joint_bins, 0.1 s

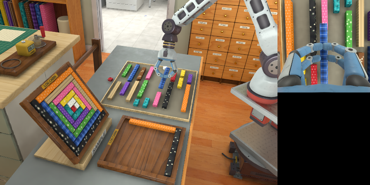R joints 43 26 111 35 48 -24, 762 -275 59, 31 29 -90, 71 -71 1, 0, tips 18 -8 131, 18 4 131, -18 16 131, -18 -16 131. Torso joints 290. Base. Camera 1444 629 758, -42 -70 -58, -87 50 2

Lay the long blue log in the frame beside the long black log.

118 126 129 130 124 136 0 128 128 128 128 129 128 128 128 128 128 128 128 128 128 128 128
